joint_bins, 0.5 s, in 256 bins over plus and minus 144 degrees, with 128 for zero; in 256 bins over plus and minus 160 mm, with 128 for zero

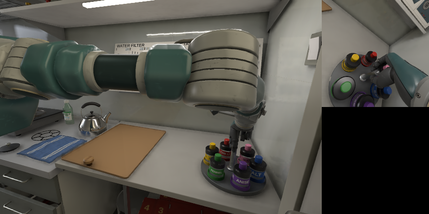R joints 59 92 -81 76 111 -34 -23, 454 -610 980, 0 0 -100, 100 -7 -1, 11, tips 15 32 123, 23 57 125, 6 60 125, -9 40 60, -21 39 54. Torso joints 789. Base. Camera -174 -502 1303, 92 29 -27, 31 -95 0

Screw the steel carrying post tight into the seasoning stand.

128 125 129 120 143 119 101 49 128 115 131 130 136 130 128 137 130 128 128 129 128 128 129 128 128 128 128
